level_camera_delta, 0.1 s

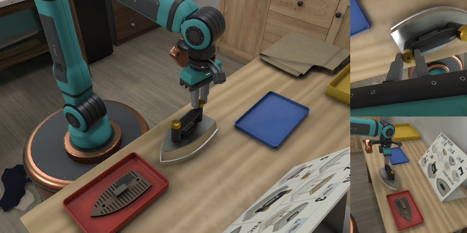R 65 549 664, 0 100 0, -77 0 -64, 24. Camera 668, -1 68 74, 100 1 0

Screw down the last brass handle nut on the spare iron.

R500500500500570499488
